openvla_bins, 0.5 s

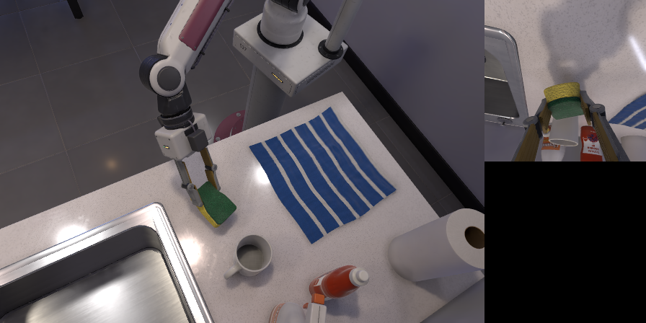R -86 68 744, 23 83 52, 62 -53 58, 47. Camera 780, 9 -44 -89

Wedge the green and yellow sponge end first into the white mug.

134 116 92 129 57 115 81
